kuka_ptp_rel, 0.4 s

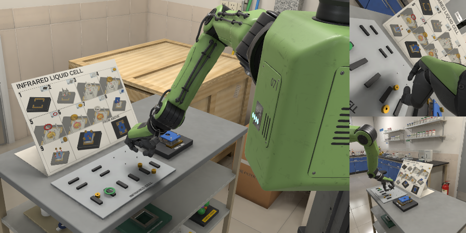R joints -60 89 110 -53 109, 290 -534 56, -11 -25 -96, 83 -56 5, 8, tips 17 30 107, 18 63 108, 6 43 74, -10 40 66. Torso joints 818. Base. Camera 320 457 658, -12 -90 -42, -99 10 7

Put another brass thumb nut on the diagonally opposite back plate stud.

PTP_REL {A1 4.65, A2 -8.62, A3 -10.61, A4 23.26, A5 -7.32}
GRIP(12.9)
SET_thumb({thumb_x 0.6, thumb_y -3.1, thumb_z 0.0})
SET_index({index_x -1.0, index_y 3.1, index_z 0.0})
